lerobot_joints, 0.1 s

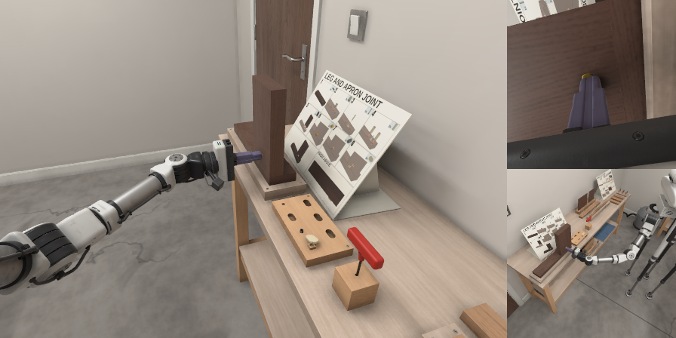R joints -66 48 59 63 53 40 -3, 927 267 88, 91 -42 0, 0 0 -100, 0. Torso joints 649. Base. Camera 410 -303 507, 57 64 -52, 74 -67 -2
{"j1.pos": -65.6, "j2.pos": 48.0, "j3.pos": 59.2, "j4.pos": 63.1, "j5.pos": 52.9, "j6.pos": 40.4, "j7.pos": -3.4, "grip.pos": 0, "t1.pos": 648.9, "forward.pos": 0.0, "left.pos": 0.0, "turn_left.pos": 0.0}

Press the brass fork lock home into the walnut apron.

{"j1.pos": -66.6, "j2.pos": 47.8, "j3.pos": 59.7, "j4.pos": 64.2, "j5.pos": 53.3, "j6.pos": 40.5, "j7.pos": -4.0, "grip.pos": 20, "t1.pos": 649.0, "forward.pos": -0.1, "left.pos": 0.0, "turn_left.pos": 0.0}
